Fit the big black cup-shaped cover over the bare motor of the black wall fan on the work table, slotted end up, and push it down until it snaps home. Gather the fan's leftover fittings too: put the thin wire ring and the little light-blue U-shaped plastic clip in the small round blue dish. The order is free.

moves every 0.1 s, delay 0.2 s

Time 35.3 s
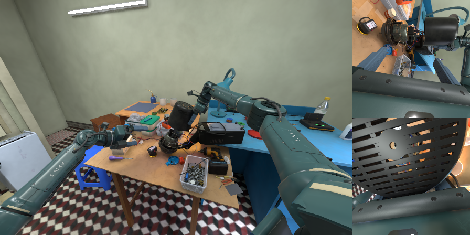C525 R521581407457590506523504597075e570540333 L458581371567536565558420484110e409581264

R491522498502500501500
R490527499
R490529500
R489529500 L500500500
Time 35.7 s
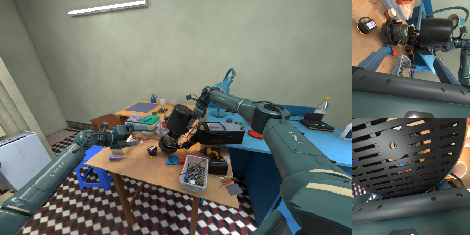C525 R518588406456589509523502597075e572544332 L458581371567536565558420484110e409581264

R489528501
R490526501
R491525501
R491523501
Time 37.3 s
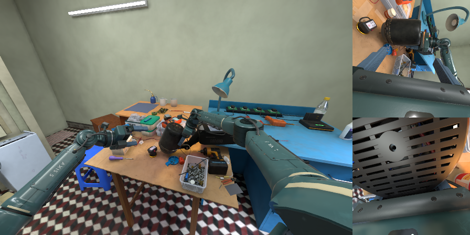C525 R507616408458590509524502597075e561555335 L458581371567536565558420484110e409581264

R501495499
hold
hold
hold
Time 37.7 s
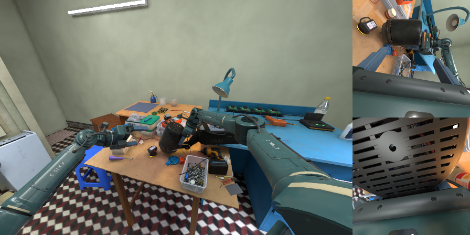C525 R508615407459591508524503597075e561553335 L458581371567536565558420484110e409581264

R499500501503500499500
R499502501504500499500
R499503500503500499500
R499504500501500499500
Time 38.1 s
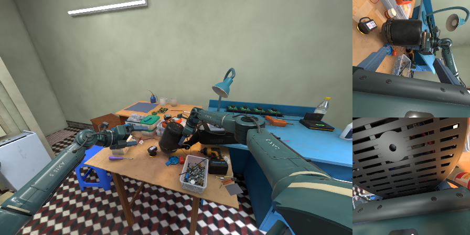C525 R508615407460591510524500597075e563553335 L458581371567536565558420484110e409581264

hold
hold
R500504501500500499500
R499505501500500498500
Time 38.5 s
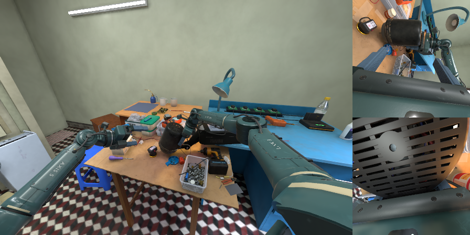C525 R507615408460591511524499597075e563553335 L458581371567536565558420484110e409581264

R498509501
R498512500500500497500
R497515501500501496500
R496519501500501495500
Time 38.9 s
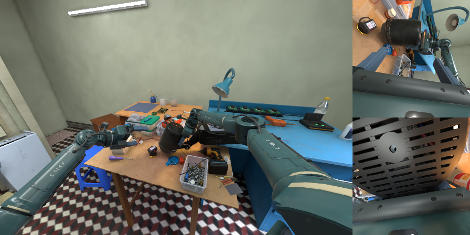C525 R507616408460591510523499597075e561554336 L458581371567536565558420484110e409581264

R495520501
R494521502500501496500
R494520502
hold
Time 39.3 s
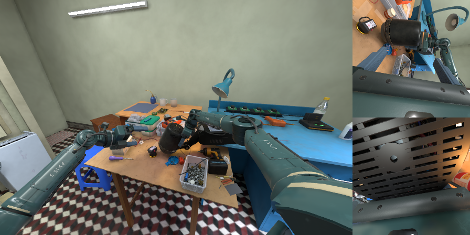C525 R507617409463592510523499597075e559554337 L458581371567535565558420484110e409581265

hold
hold
R493520502500500497500
R493520502499500495500
R492520502499500494500
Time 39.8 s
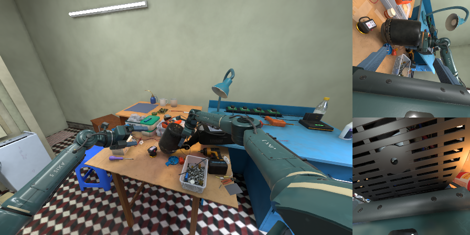C525 R507617409464593510523499597075e558554337 L458581371567535565558420484110e409581265

R491520502499500493500
R491520501499500492500
R492520501499500492500
hold
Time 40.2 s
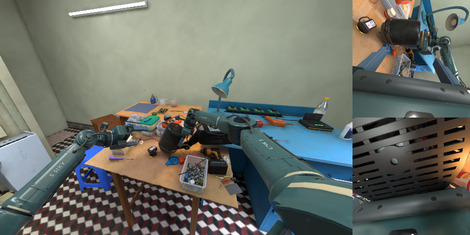C525 R506617409467594509523499597075e554554337 L458581371567535565558420484110e409581265

hold
hold
R495521500499500493500
R495522500
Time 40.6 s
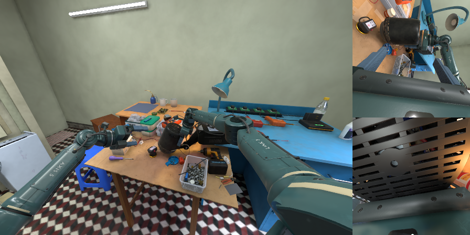C525 R506617409468594508523499597075e553554338 L458581371567535565558420484110e409581265

R494523500499500491500
R494524500499500490500
R493526501499500490500
R493527501498500489500
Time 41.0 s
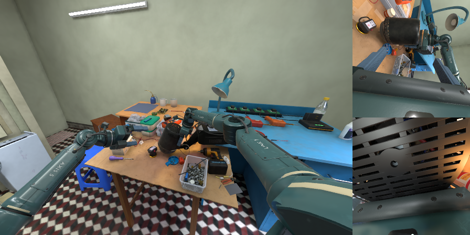C525 R505617410470595508523499597075e551554338 L458581372567535565558420483110e409581265

R493527500499500489500
hold
hold
hold
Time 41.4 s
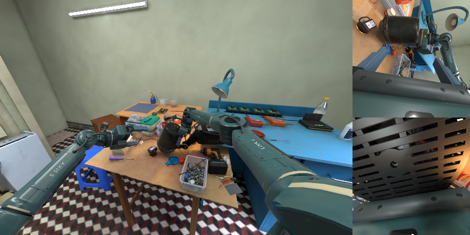C525 R504617410470595508523499597075e548554338 L458581372567535565558420483110e409581265

R500524498498500490500
R500520498498500492500
R500513499499500494500
R501505499499500496500
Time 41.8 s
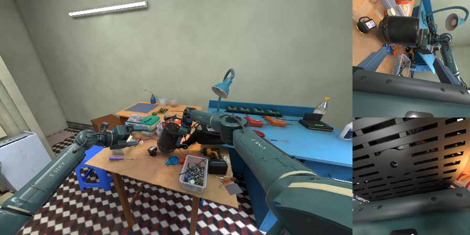C525 R504616410470595508523499597075e549554338 L458581371567535565558420484110e409581265

R501499499500500498500
R502495499500500500500
R502494499
hold
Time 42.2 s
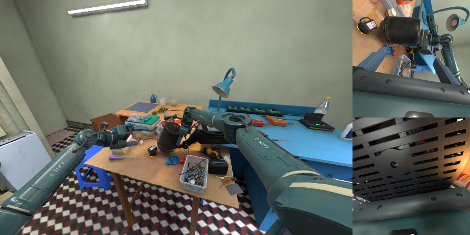C525 R505616408470595508523499597075e553553336 L458581371567536565558420484110e409581263

hold
R500496500
R500499500500500500534
hold
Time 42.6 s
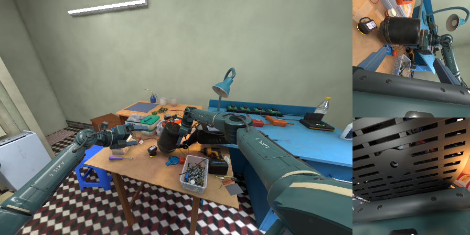C525 R505616408470595508523500597075e552553336 L458581371567536565558420484110e409581263

hold
hold
hold
hold
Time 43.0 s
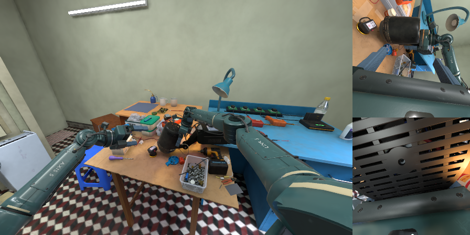C525 R505616409470595508523499597109e552553336 L458581371567536565558420484110e409581264

hold
R502498499
R505494499
R509487498
R512480498
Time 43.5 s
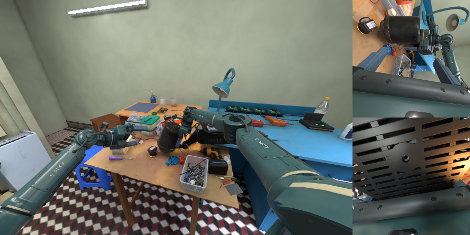C525 R505615408470595508523499597109e553552336 L458581371567536565558420484110e409581264

R515476497
R517474496
R519470496
R520467496
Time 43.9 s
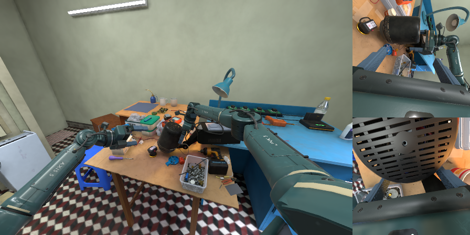C525 R511607407470595508523499597109e562547335 L458581371567536565558420484110e409581264

R520467496
R519469496
R514477497
R509486498
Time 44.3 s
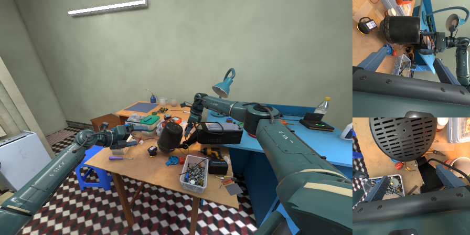C525 R519593405470595508523499597109e570541333 L458581371567536565558420484110e409581264

R504494499
hold
hold
hold
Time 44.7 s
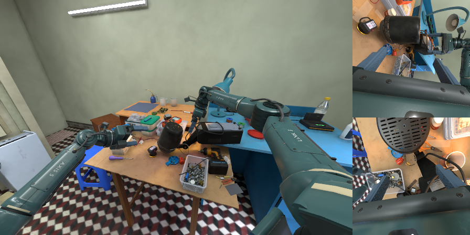C525 R523587405470595508523499597109e571540332 L458581371567536565558420484110e409581264

hold
hold
R500501500
hold
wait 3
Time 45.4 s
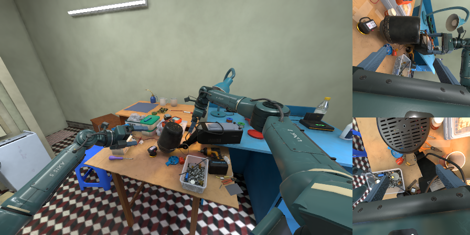C525 R523587405470595508523499597109e571540332 L458581371567536565558420484110e409581264

hold
hold
hold
hold
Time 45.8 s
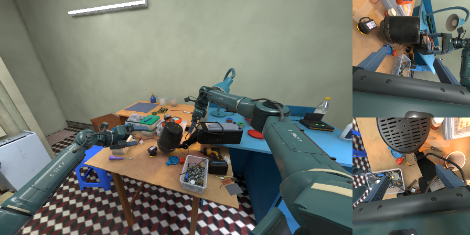C525 R523587405470595508523499597109e571540332 L458581371567536565558420484110e409581264

hold
hold
hold
hold
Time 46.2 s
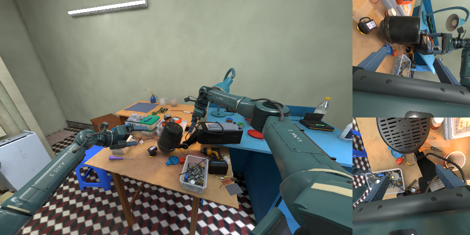C525 R523587405470595508523499597109e571540332 L458581371567536565558420484110e409581264

done
